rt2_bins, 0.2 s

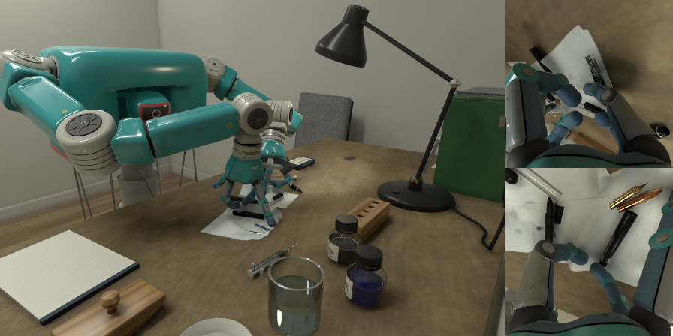R 478 -24 15, -18 3 -98, -10 -99 -1, 8, tips 0 -10 111, 95 0 110, 0 11 111, -92 0 112. L 455 86 11, 19 -51 -84, -62 59 -51, 6, tips 0 0 123, 20 0 91, 0 -19 91, -19 0 91. Camera 930 -500 315, -63 72 -31, 75 66 -1

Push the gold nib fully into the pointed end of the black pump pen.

0 128 128 128 128 128 128 239 128 128 128 128 128 128 128 128 128 128 128 128 128 128 128 128 128 128 227 128 128 128 128 128 128 128 128 128 128 128 128
